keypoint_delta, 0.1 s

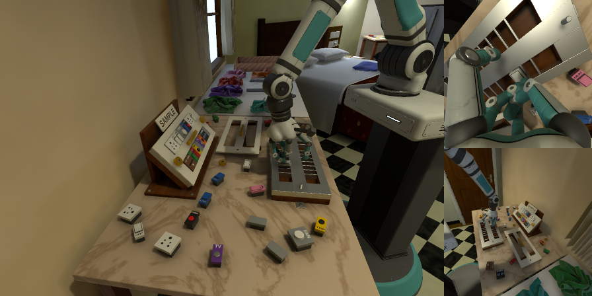R 200 439 658, 19 98 -4, -97 20 17, 40, tips 0 -59 146, -20 7 91, 6 11 144, -8 11 144, 14 4 117. Base. Camera 1294, -2 51 86, 100 5 0

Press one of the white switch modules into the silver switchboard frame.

R502493499504500500495502501i500499502m503502504r501501503l503501496 B500500500
